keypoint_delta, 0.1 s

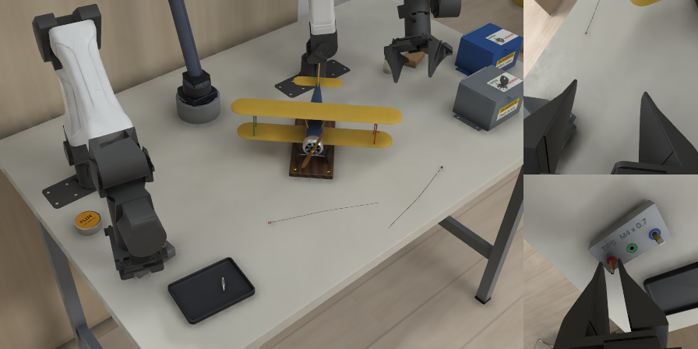R -213 828 724, 1 100 -1, 95 0 32, 17. L 328 757 1185, 1 68 -74, -83 42 37, 75. Camera 1665, 0 66 75, 100 0 0

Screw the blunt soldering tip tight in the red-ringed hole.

R501500499509499487493500513
